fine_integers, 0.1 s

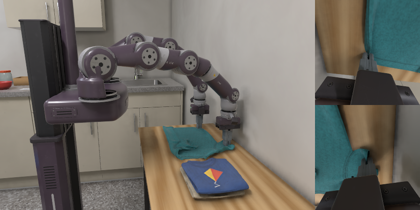R 587 -24 14, 1 0 -100, 100 3 1, 3. L 541 226 14, 0 0 -100, -100 4 0, 3. Base. Camera 149 -914 421, 13 96 -23, 99 -14 -1
58737,-2438,1432,21822,22497,13,330,54055,22602,1444,21700,-22697,38,253,0,0,0

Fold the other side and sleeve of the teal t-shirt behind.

58666,-2430,1796,21833,22488,8,184,53969,22603,1506,21685,-22686,19,0,8,0,-1
